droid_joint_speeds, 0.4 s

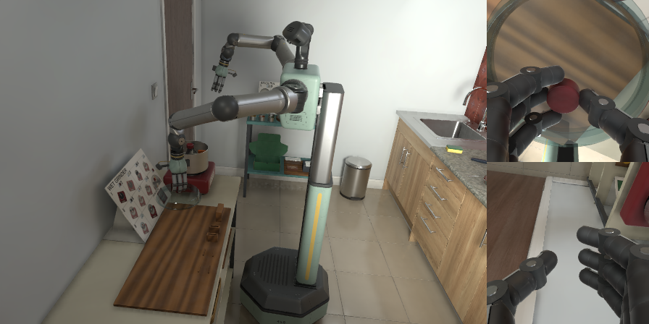R joints 140 62 -130 103 -75 17 22, 555 -394 467, 27 9 -96, -28 96 1, 19, tips 0 -19 145, 23 17 147, 0 18 147, -23 17 146. L joints 96 52 -119 88 -67 3 -114, 542 386 196, -1 3 -100, 50 -86 -3, 25, tips 0 18 145, 23 -12 144, 0 -25 147, -23 -12 144. Torso joints 877. Base. Camera 55 1762 1016, 13 -90 -43, -99 -16 5

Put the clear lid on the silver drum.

[0.01, -0.01, 0.00, -0.01, -0.01, 0.01, -0.01, 0.85, 0.000, 0.000, 0.000, 0.000, 0.000, 0.000, 0.000, 0.000, 0.000, 0.000, 0.000, 0.000, 0.29, -0.40, 0.08, 0.21, -0.23, 0.17, 0.54, 0.92, 0.000, 0.002, 0.001, 0.000, -0.001, 0.002, 0.000, -0.005, 0.004, 0.000, -0.004, 0.002, -0.008, 0.000, 0.000, 0.000]
